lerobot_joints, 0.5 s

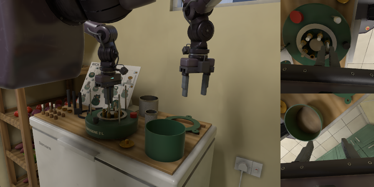R joints 127 59 -132 107 -75 14 86, 456 -326 242, 0 1 -100, 74 -68 0, 69. L joints 101 16 -115 101 -67 6 71, 437 37 158, 0 1 -100, -98 21 0, 9. Torso joints 854. Base. Camera -220 -451 407, 86 44 -25, 46 -89 2
{"right_j1.pos": 126.5, "right_j2.pos": 58.9, "right_j3.pos": -132.5, "right_j4.pos": 107.4, "right_j5.pos": -74.7, "right_j6.pos": 14.1, "right_j7.pos": 86.1, "right_grip.pos": 63, "left_j1.pos": 101.1, "left_j2.pos": 16.5, "left_j3.pos": -114.8, "left_j4.pos": 100.7, "left_j5.pos": -67.1, "left_j6.pos": 6.1, "left_j7.pos": 70.8, "left_grip.pos": 8, "t1.pos": 853.5, "forward.pos": 0.0, "left.pos": 0.0, "turn_left.pos": 0.0}

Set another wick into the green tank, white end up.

{"right_j1.pos": 126.5, "right_j2.pos": 58.9, "right_j3.pos": -132.5, "right_j4.pos": 107.4, "right_j5.pos": -74.7, "right_j6.pos": 14.1, "right_j7.pos": 86.1, "right_grip.pos": 63, "left_j1.pos": 99.9, "left_j2.pos": 16.1, "left_j3.pos": -115.4, "left_j4.pos": 100.0, "left_j5.pos": -66.4, "left_j6.pos": 4.9, "left_j7.pos": 70.5, "left_grip.pos": 6, "t1.pos": 853.5, "forward.pos": -0.1, "left.pos": 0.1, "turn_left.pos": 0.0}
